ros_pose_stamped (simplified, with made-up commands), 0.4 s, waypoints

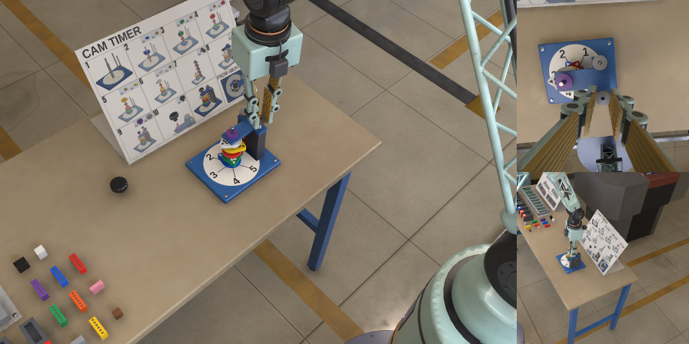R 653 -14 968, 0 0 -100, -23 -97 0, 22. Camera 85 585 1860, 41 -43 -80, -68 -73 5
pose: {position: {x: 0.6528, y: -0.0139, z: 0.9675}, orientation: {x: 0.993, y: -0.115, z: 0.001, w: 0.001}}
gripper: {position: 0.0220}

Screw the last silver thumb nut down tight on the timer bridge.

pose: {position: {x: 0.6530, y: -0.0139, z: 0.9547}, orientation: {x: 0.993, y: -0.116, z: 0.001, w: 0.001}}
gripper: {position: 0.0126}
